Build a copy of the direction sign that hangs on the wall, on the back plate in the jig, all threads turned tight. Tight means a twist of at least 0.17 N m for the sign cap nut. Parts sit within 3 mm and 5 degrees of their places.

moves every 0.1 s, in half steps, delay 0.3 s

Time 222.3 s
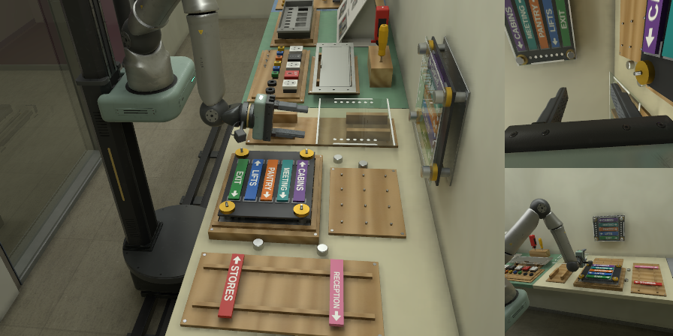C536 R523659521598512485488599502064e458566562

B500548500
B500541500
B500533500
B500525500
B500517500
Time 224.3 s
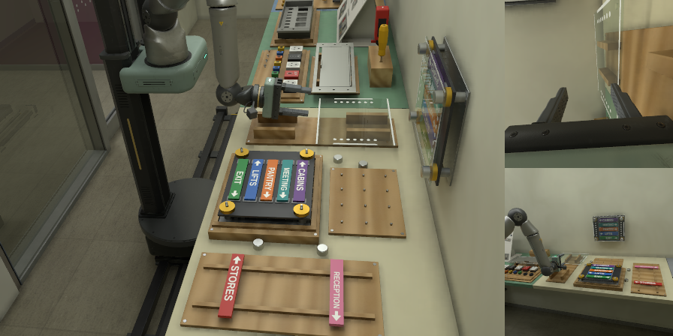C536 R530670567598512485488599502064e468576599

R503508500
R507516498
R514526497
R522532496
R529524494
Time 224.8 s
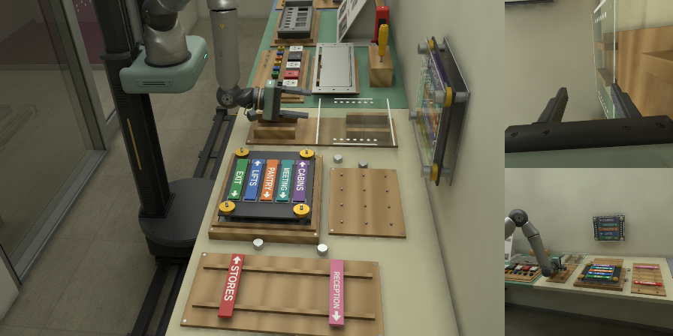C536 R530672567598512485488599502064e469577599

R532512494
R528506496
R521504498
R511500499
hold
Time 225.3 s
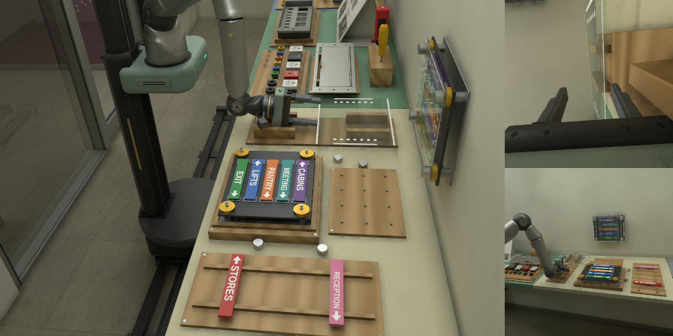C536 R537678565598512485488599502064e472583597

R500500500
R500500500500500500486
hold
hold
hold
R500500500500500500460
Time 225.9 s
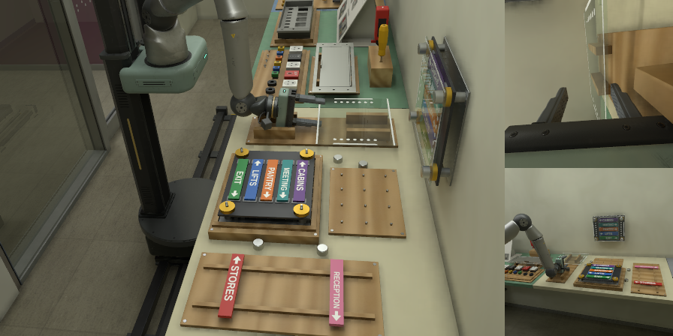C536 R539678565598512485488599502064e473584597

R500500500500500500460e506500505
R500500500500500500480
hold
hold
hold
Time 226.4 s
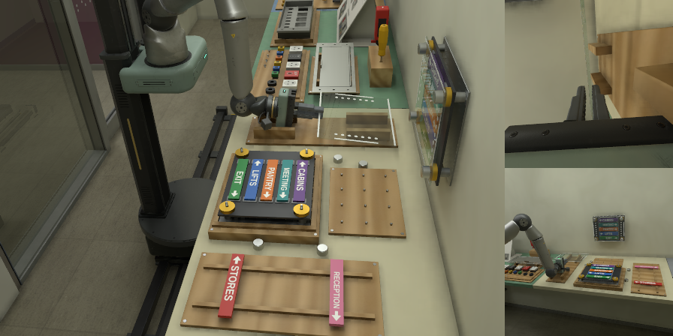C536 R539678565598512485488599502009e474584598

hold
hold
R499490499
R496478499
R487464499
R474458496
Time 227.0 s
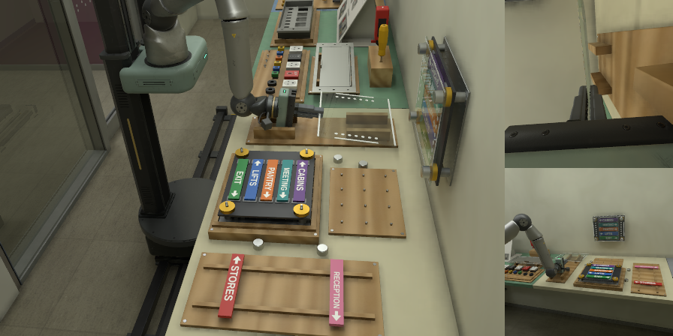C536 R539678565598512485488599502004e474584598

R459454476500500494500
R453454457
R445458442500500494500
R440464435498500493500
R439472428498500493500e468504473
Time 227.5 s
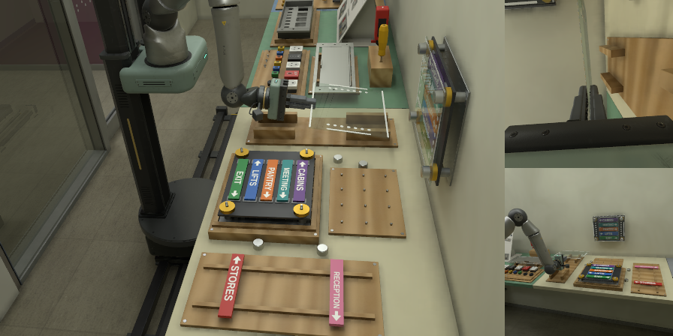C536 R532668561598512485488599502004e469576599

R436482425498502493500
R437488426498502493500
R436492425498502493500
R436496425
R436498425500502494500
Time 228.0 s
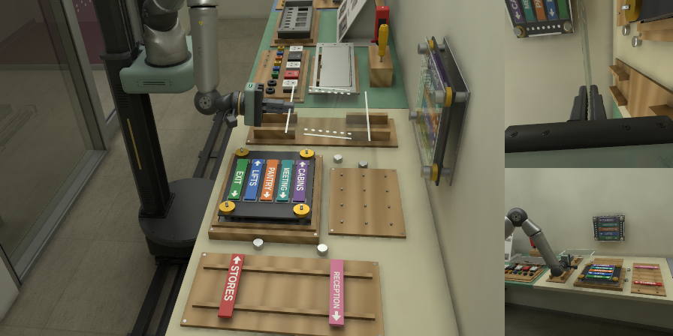C536 R517661544599508485492600501004e458575593

R436502425500502492500
R436506425498502493500
R436514428498500493500
R437520429
R439530431500502494500e464566462
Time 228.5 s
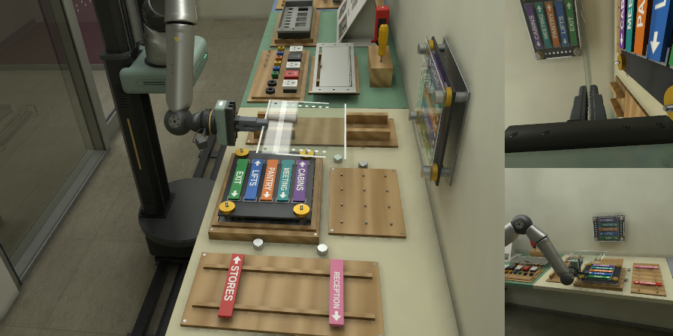C536 R499660523599504485496600501004e448583582

R442532433498502493500
R451534441
R458530454498502496500
R473522470
R485514481
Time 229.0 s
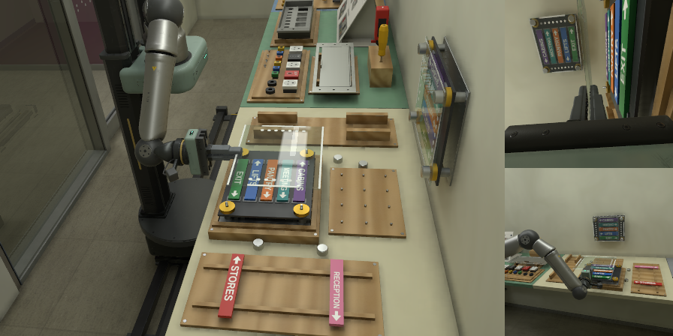C536 R482667504599500485500600500004e437600571

R494506492500500497500
hold
hold
hold
hold
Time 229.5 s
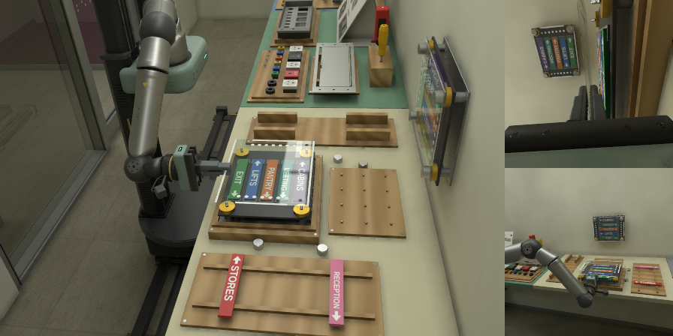C536 R475673496599498485502600500004e431610567

hold
R501500499500498497500
R501504499
R500510500
R500510500
R500510500
R500508500
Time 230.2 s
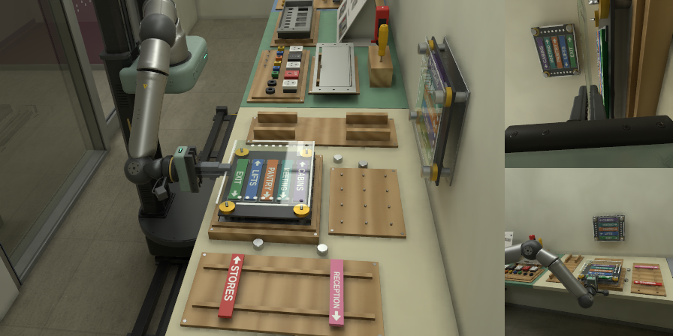C536 R475674496599498485502600500004e431611567

R500506500
R500504500
hold
hold
hold
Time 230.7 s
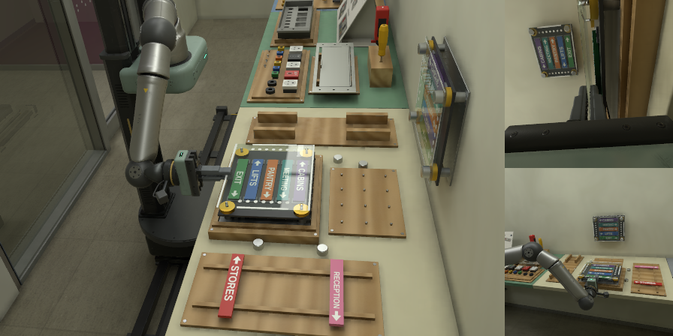C536 R475676496599498485502600500004e430613567

R500500503501498501510
R497502503501498501506
R489502503
R478500504
R462494506
R452486508
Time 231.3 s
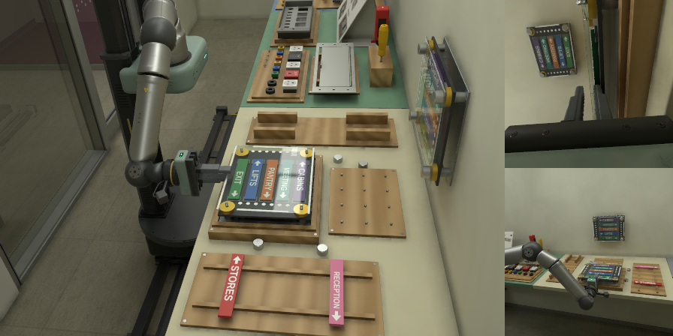C536 R475677496599499486501600500009e430614567

R461472513497502503500
R484462521495506506500
R508470521489512515500
R525484517485516522500
R540490518483520525500
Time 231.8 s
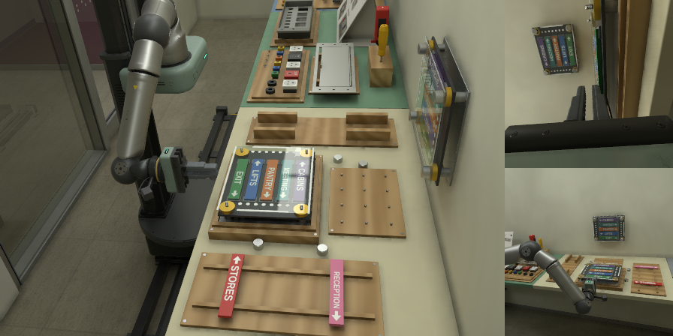C536 R465674498599499485500600500009e427609567

R546490521483520525500
R552490526483520525500e565434548
R552490532483522525500e565438554
R553492537486520525500
R549496539490516526500
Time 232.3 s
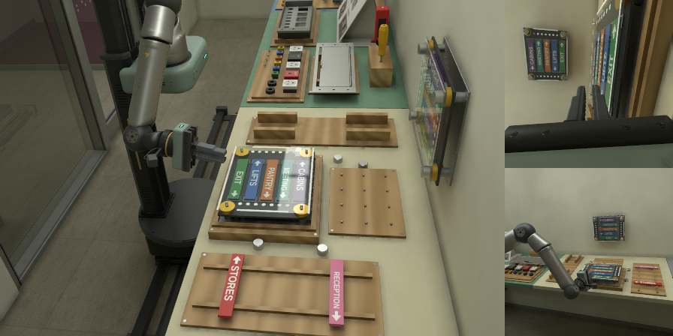C536 R473668504594515469480597487009e438589575

R544500540499512531500
R540504542506508535500
R536504544507508534500
R536504544509508535500
R538504548507508536500
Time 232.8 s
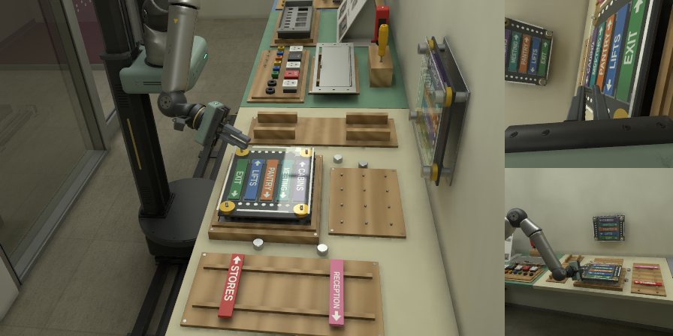C536 R487667514581534452453587483009e454573592

R536504549507508536500
R534506552509508535500e527468571
R531506552507508534500e521472566
R528506553506510535500
R522504550506510535505
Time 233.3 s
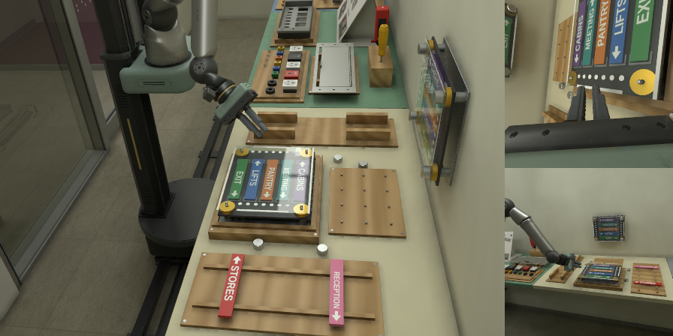C536 R497668527561561450426567493009e463560611

R518504543507506528500
R510506531507504522500
R505508524507504520500
R508502524508504515504e419488440
R505496524513502512500e418496436
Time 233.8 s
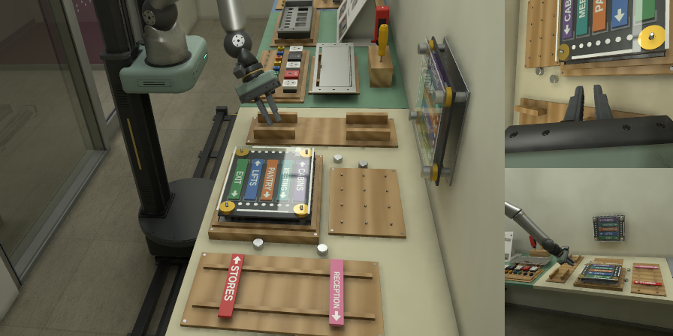C536 R504669541535580451409541503014e464553624

R504500528517500511500
R508504529520498510507
R507506536526498513500
R503506541532500516508
R503506544533500517500
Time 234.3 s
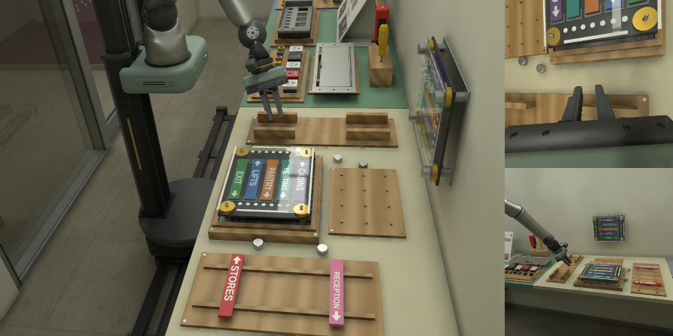C536 R505670547521588458404527509018e446551612

R503504544533500517505
R499504540530500514500
R497502533525500512500
R498502523516500509500
R498502514510500507500
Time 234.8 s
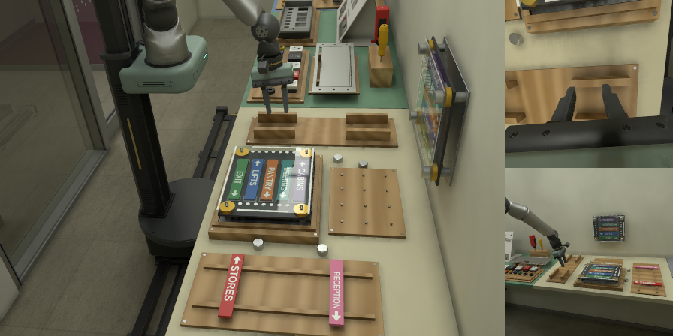C536 R506671559507599485401509514038e440556601

R500502506506500503500
R500500500503500500503
R500500500500500500500
hold
hold
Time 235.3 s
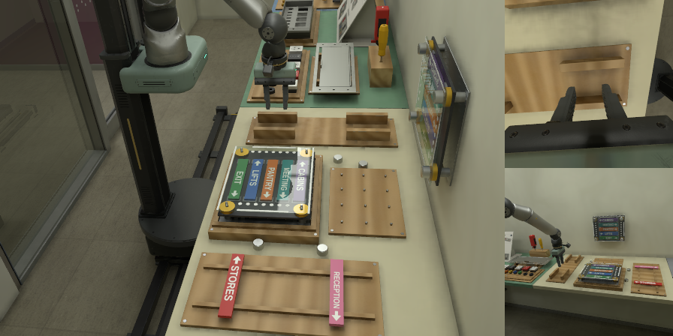C536 R506671564500600500401500514038e440560597

hold
B500497500
B500491500
B500483500
B500475500
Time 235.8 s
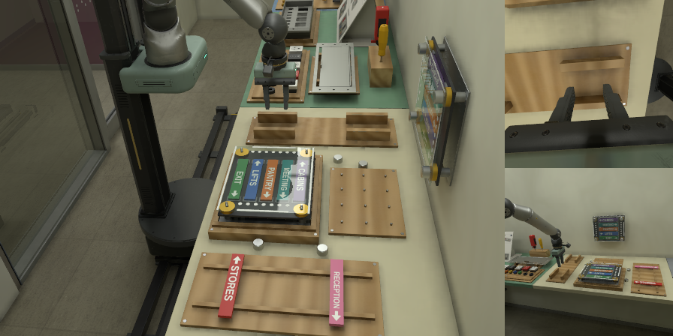C536 R506671564500600500401500514041e440560597

B500466500
B500458500
B500452500
B500447501
B500442501
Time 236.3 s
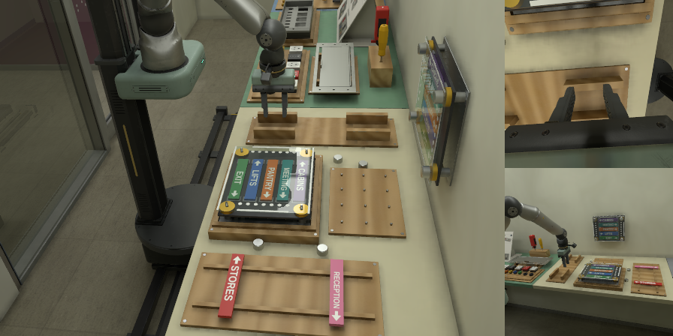C536 R504671551500600500401500514041e439560587

B500437500
B500434500
B500432500
B500432500
B500433500
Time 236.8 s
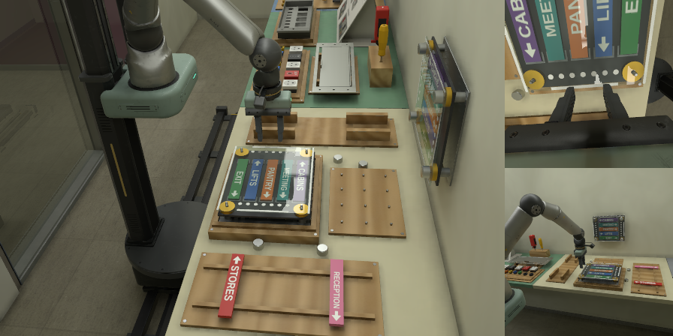C536 R499671519500600500401500514041e434560556

B500434501
B500437501
B500441500
B500446500
B500452500
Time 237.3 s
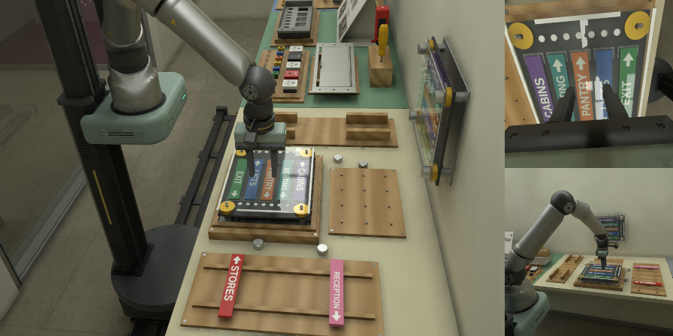C536 R494671482500600500401500514041e428560519

B500458500
B500466500
B500474500
B500482500
B500490500
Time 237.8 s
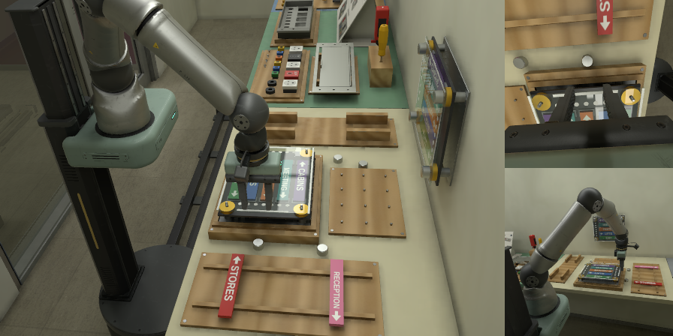C536 R490671455500600500401500514041e424560490

hold
hold
hold
hold
hold
